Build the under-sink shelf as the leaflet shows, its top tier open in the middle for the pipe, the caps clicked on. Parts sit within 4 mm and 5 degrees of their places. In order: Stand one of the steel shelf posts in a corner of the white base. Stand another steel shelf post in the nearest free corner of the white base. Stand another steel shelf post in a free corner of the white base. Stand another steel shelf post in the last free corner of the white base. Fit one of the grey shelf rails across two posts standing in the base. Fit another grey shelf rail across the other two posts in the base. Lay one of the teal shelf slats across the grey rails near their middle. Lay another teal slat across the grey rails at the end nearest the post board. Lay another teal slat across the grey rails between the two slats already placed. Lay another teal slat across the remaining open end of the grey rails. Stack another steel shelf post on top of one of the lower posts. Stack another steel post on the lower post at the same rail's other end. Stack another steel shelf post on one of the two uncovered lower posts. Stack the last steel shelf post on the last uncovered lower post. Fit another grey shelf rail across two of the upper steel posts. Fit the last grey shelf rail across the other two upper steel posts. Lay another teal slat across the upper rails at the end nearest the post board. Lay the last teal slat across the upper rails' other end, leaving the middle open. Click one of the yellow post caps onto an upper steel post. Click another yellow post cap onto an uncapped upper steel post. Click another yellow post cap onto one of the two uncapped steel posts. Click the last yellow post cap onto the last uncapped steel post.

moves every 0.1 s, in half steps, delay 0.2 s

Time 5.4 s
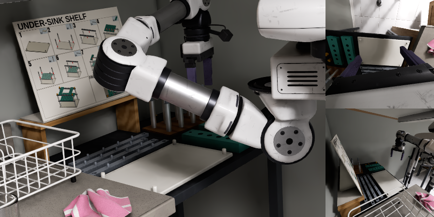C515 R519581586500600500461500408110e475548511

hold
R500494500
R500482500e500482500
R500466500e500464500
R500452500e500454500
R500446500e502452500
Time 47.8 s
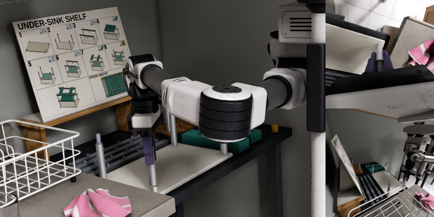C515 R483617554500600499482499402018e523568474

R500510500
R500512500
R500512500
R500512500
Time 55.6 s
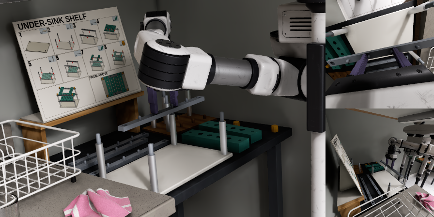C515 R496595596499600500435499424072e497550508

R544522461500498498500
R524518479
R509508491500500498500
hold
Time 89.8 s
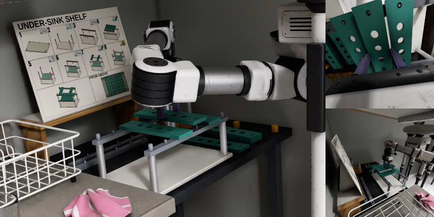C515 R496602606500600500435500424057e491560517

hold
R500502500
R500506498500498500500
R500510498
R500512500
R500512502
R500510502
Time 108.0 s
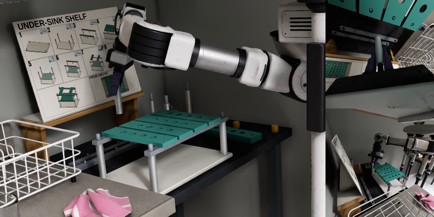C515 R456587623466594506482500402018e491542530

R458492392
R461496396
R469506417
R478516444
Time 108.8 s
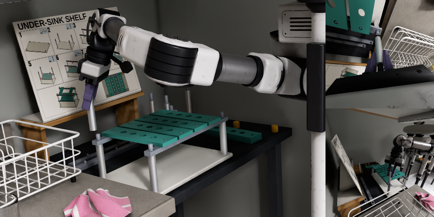C515 R442587587466594506482500402018e501547502

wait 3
R502502500
R506504499
R510504499
R512504499
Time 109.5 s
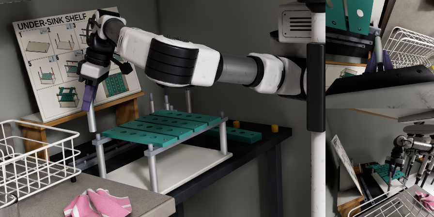C515 R442588586466594506482500402018e501547502

R512504499
R510506499502500502500
R504508500
R502510500500500500500
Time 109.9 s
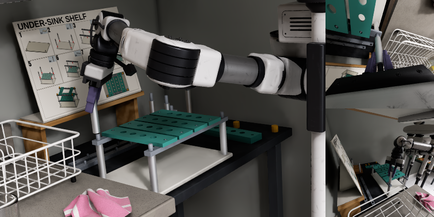C515 R445589586466594506482500402018e502547501

R500512500
R500512500
R500512500
R500512500
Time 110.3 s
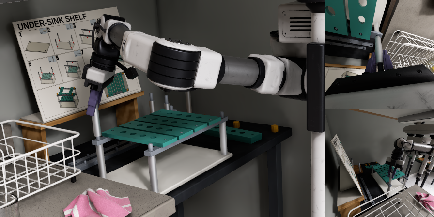C515 R445591586465594506482500402018e502548500

R500512500
R500510500
hold
hold
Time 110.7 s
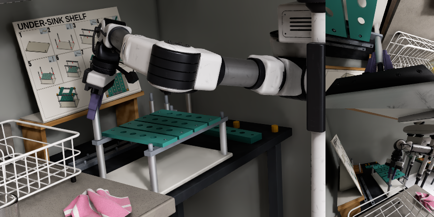C515 R445593586465594506482500402018e502549500

R500502500500500500515
hold
hold
hold
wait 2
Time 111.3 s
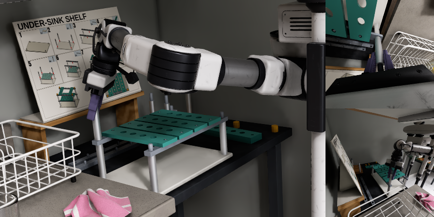C515 R445594586465593506482500402028e502550500

R500490500
R500464500
R498434500
R498410500
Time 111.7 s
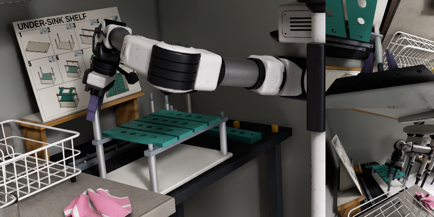C515 R445593586465593506482500402033e502549500

R501402506
R506408523
R515430547
R526470576
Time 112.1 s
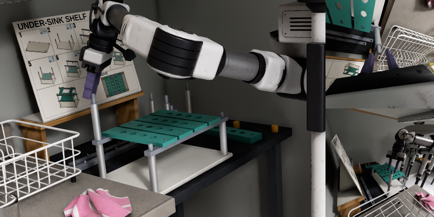C515 R445576586465594507482500402033e503541502

R534506593
R535528599
R535534599
R534536597
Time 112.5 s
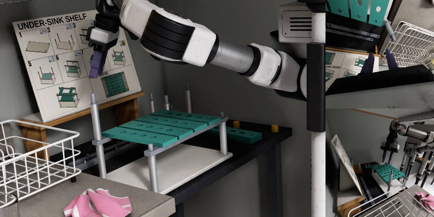C515 R450568601465594506482500402033e500535514

R534534597
R535534599
R537534599500500498500
R536536597
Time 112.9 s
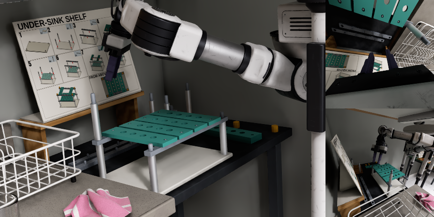C515 R457575622465593506482500402033e494535530

R534536597
R534534597e493524589
R534534597e499524591
R534536597
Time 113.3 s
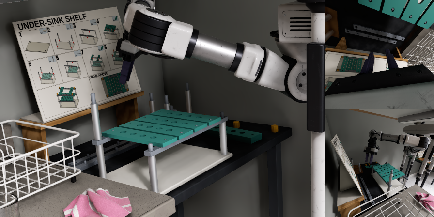C515 R465583643466594506483500402033e491537549

R537534599
R537534599
R534534597
R534534597
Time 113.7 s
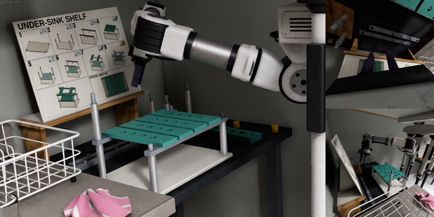C515 R472590663466594506483500402033e492542570

R534536597
R535536599
R532532591
R526524574
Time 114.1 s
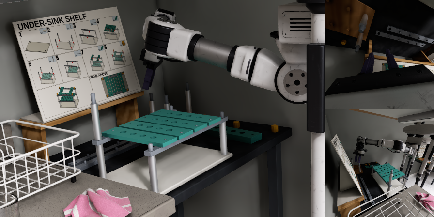C515 R479597684466594506483500402033e499547590

R517518550
R507508525
hold
hold
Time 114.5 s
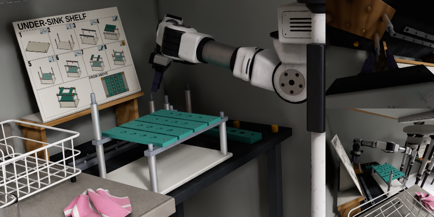C515 R485603700466594506483500402033e508552606

hold
hold
R492524503
R482552504502502500500
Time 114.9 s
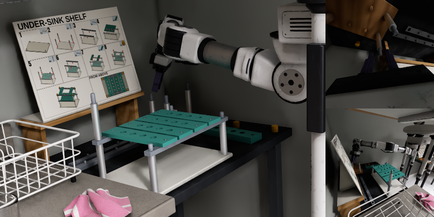C515 R485603701466594507482501402033e509553607

R474574505
R470578505
R477564506
R486542503
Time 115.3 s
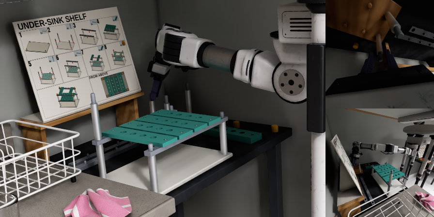C515 R482613702466594507482501402033e508557607

R494518501
hold
R500500500
hold
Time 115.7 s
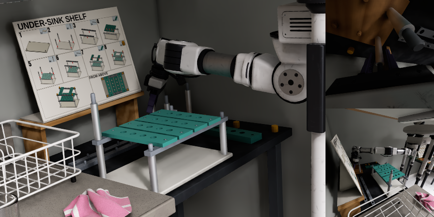C515 R478622703466594507482501402033e508563608

hold
hold
R500500500500500500467
hold
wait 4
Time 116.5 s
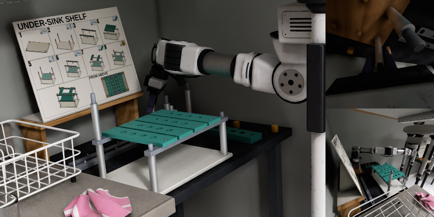C515 R478623703466594508482501402022e508563608

R500490500
R500472500
R501450492
R505432473
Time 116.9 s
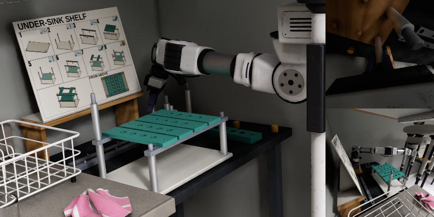C515 R478621703466594508482501402018e508563608

R511428451
R517436430
R521448417
R521454411498498498500
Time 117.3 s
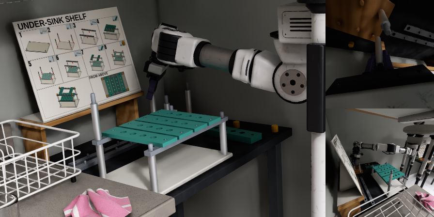C515 R480608695466594508482502402018e504555602

R523456409e467468417
R523458409
R522460407
R523458409
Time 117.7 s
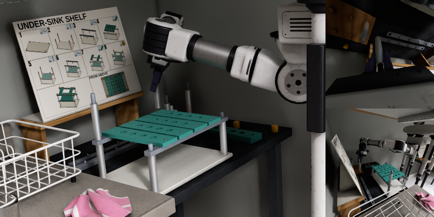C515 R485598677466594507482501402018e496546585

R523458409
R523460409
R520472419e492488428
R514490438e487516451
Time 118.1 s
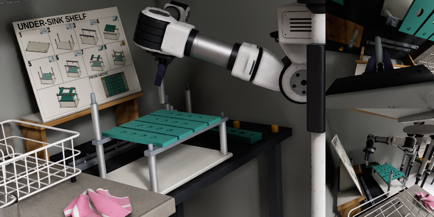C515 R490589657466594507482501402018e493539567

R508502463e485528471
R504504483e493516489
R503502494e498506498
hold
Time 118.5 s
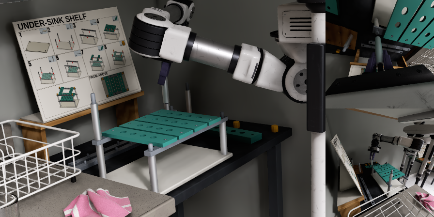C515 R492587646466594507482501402018e490540555

hold
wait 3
R502502500
R506504499
R510506499
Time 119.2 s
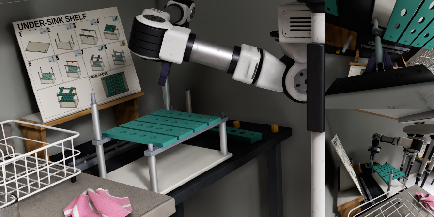C515 R493587646466594507482500402018e490541554

R510506499
R510504499
R510506499
R506508499
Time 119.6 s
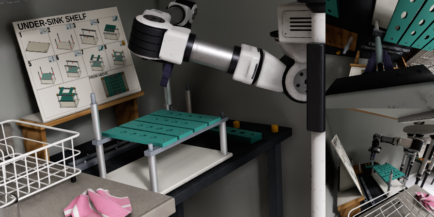C515 R494588645466594507482501402018e490541554

R502510500
R500512500
R500512500
R500512500
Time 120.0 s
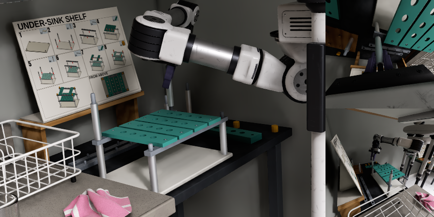C515 R495590645466594507482501402018e490541555

R500512500
R500512500
R500510500
hold
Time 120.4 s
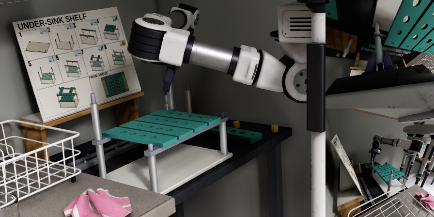C515 R495593645466594507482500402018e490542555

hold
R500502500500500500515
hold
hold
hold
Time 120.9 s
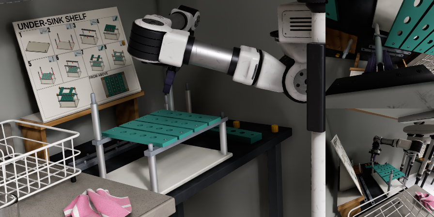C515 R495594645466594507482501402018e489543555

hold
hold
R500498500
R500476500
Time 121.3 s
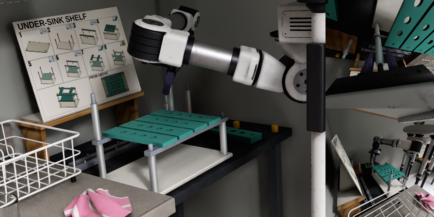C515 R495594645466594507482501402033e489543555

R500448500
R498420500
R498404502
R502406516500506500500
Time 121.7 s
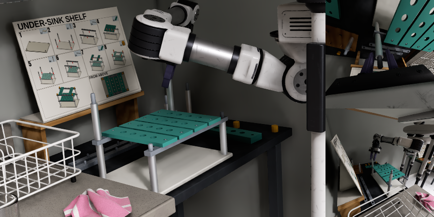C515 R495587645466594507482501402033e490541554

R508418535498512500500
R515460563498522502500
R519504586500532502500
R522534598500536500500
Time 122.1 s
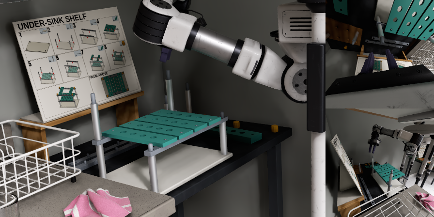C515 R496568650467594508476500403033e494532558

R524546598500536500500
R524550598502536500500
R524550598502536500500
R524550598502536500500
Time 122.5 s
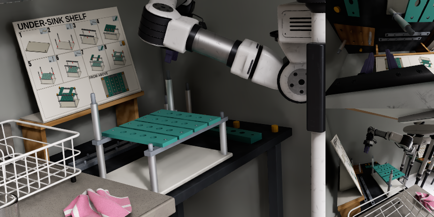C515 R501575671470594516452500412033e496536573

R524550596502536500500
R524550596502536502500
R524550596500536502500
R524550598500534500500
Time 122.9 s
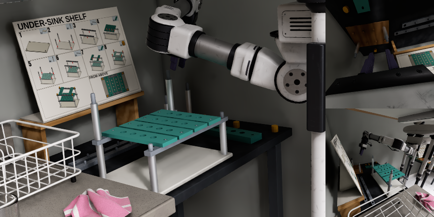C515 R506585691476594524431500427033e499543588

R524550598502534500500
R524550596502536500500
R524548594502536502500
R521542580502530502500
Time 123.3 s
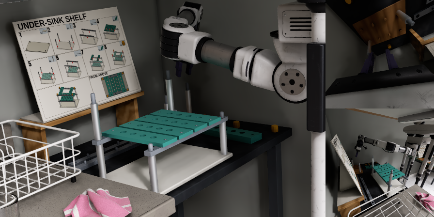C515 R511595712482594529415500447033e507551604

R517534563502522500500
R508520537502514500500
hold
R500502502
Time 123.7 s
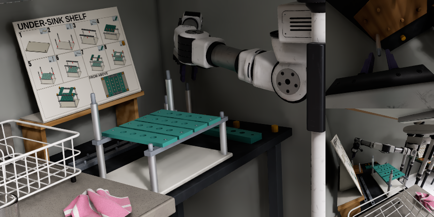C515 R515603727489594532406501465033e518558617

hold
hold
hold
hold
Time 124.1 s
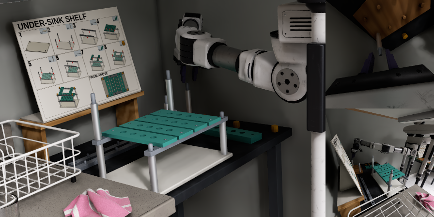C515 R516603728489594533406501466033e519559618

R497524508
R494552519
R493576527
R491580529
R492564521
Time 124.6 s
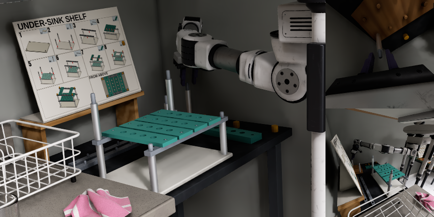C515 R515608729489594533406501466033e521562620

R495540513500500502500
R497516506
hold
hold
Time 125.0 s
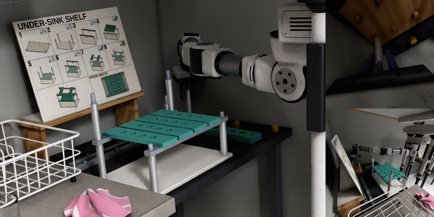C515 R513622734489594533406500466033e527569625

R500500500
R500500500500500500467
hold
hold
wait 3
